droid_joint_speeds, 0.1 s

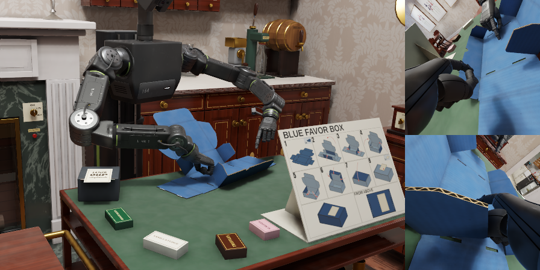R joints 37 46 -60 106 70 -47 -25, 455 -92 3, 4 10 -99, 37 92 11, 0, tips 28 65 79, 24 93 102, 5 34 53, -9 31 49, -19 32 46. L joints 53 63 -69 100 108 -43 -50, 495 206 74, 7 -18 -98, -38 90 -19, 0, tips 28 -65 80, 24 -92 102, 5 -33 54, -8 -32 50, -19 -31 45. Torso joints 693. Base. Camera 1396 -1247 556, -62 74 -26, 76 65 4

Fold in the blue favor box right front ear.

[0.00, 0.00, 0.00, -0.01, 0.01, 0.00, -0.01, 1.00, 0.000, 0.000, 0.000, 0.000, 0.000, 0.000, 0.000, 0.000, 0.000, 0.000, 0.000, 0.000, 0.000, 0.000, 0.000, 0.32, -0.69, -0.14, -1.15, -0.36, -0.44, 0.00, 1.00, 0.000, 0.000, 0.000, 0.000, 0.000, 0.000, 0.000, 0.000, 0.000, 0.000, 0.000, 0.000, 0.000, 0.000, 0.000, 0.000, 0.000, 0.000, 0.00]
